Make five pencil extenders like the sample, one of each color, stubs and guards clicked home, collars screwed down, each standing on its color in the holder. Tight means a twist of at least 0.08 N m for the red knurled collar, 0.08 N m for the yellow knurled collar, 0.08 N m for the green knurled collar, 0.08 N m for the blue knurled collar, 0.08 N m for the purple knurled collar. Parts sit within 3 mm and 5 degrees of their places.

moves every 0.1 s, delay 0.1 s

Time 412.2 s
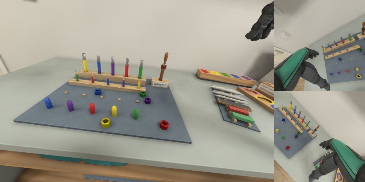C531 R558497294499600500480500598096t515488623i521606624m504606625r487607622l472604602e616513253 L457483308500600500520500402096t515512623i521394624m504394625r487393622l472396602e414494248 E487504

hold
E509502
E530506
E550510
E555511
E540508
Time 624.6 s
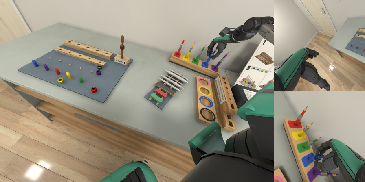C549 R615572388513599505474499597023t515528624i524565625m506566626r490540563l479539555e615532280 L385480273500600500575500434096t515512623i521394624m504394625r487393622l472396602e391493202 E468539

R501498500500453502500r500500502l500500502
R501498500500455501500
R501498500500463501500r500501501
R500499500500479501500l500500501
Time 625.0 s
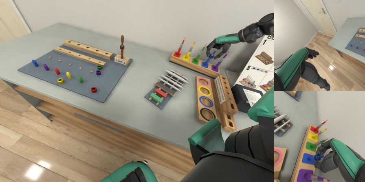C549 R616571387508599512420499560023t515528624i524566625m506566626r490540565l479539558e608532293 L385480273500600500575500434096t515512623i521394624m504394625r487393622l472396602e391493201 E468539

Rr500500501l500500502
Rm500499500
hold
hold
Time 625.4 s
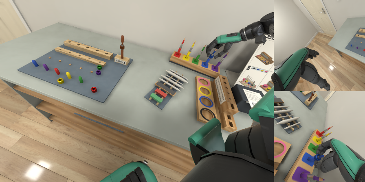C549 R616571388505599513414498551023t515528624i524566625m506566626r490540566l478539559e606532295 L385480273500600500575500434096t515512623i521394624m504394625r487393622l472396602e391493201 E468539

hold
R499500501500501500500t500501500i500498500m500498500
R499501501500505500500t500505500i500495500m500494500
R499502501500521499500i500495500
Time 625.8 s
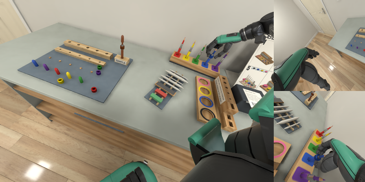C549 R616571388505599513415498552021t515529624i524565625m506565626r490540566l478539560e607532294 L385480273500600500575500434096t515512623i521394624m504394625r487393622l472396602e391493201 E468539

R499501500500537499500i500494500m500494500e524504463
R499500499500545500500t500502500i500499500m500498499
R498500500501547500500t501507498i499498499m500496498r500500499l501501499e514502472
R498500502501548499500t502511497i499497499m500494497r500500497l501501497
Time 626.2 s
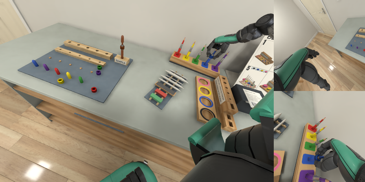C549 R615572388511599507452499588017t514530625i524561626m506562626r490540566l478539560e614533281 L385480273500600500575500434096t515512623i521394624m504394625r487393622l472396602e391493202 E468539

R499499502501550500500t502513496i499495498m500493497
R499499502500551500500r500500497
R500499502500553499500t502511497m500492497r500500497l500500498
R500499502500556499500r500500497l500500498
